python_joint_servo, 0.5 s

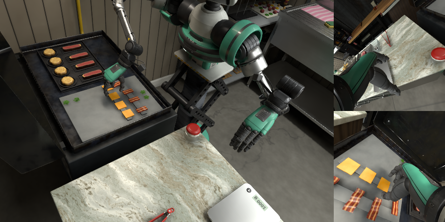R joints 109 33 -118 112 54 -67 97, 497 -68 49, 1 0 -100, 99 -10 1, 36, tips 15 11 125, 15 81 125, 6 43 75, -9 40 66, -21 39 60. L joints -7 48 58 122 68 -106 -5, 322 495 194, 0 0 -100, -100 0 0, 96, tips 15 12 123, 21 -106 124, 4 -106 125, -13 -107 122, -28 -104 102. Torso joints 301. Base. Camera 943 668 848, -52 -46 -72, -76 64 14
right.servo_j([1.902, 0.580, -2.053, 1.961, 0.945, -1.167, 1.698])
right.gripper.move(0.036)
right.move_thumb(0.015, 0.011, 0.125)
right.move_index(0.015, 0.081, 0.125)
right.move_middle(0.006, 0.043, 0.075)
right.move_ring(-0.009, 0.040, 0.066)
right.move_little(-0.021, 0.039, 0.060)
left.servo_j([-0.123, 0.844, 1.020, 2.133, 1.192, -1.842, -0.084])
left.gripper.move(0.096)
left.move_thumb(0.015, 0.012, 0.123)
left.move_index(0.021, -0.106, 0.124)
left.move_middle(0.004, -0.106, 0.125)
left.move_ring(-0.013, -0.107, 0.122)
left.move_little(-0.028, -0.104, 0.102)
torso.move(0.301)
base.move(0.000, 0.000, 0.000)

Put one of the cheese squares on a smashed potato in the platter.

right.servo_j([1.858, 0.566, -2.064, 1.934, 0.908, -1.148, 1.713])
right.gripper.move(0.028)
right.move_thumb(0.015, 0.016, 0.125)
right.move_index(0.015, 0.075, 0.125)
right.move_little(-0.021, 0.039, 0.059)
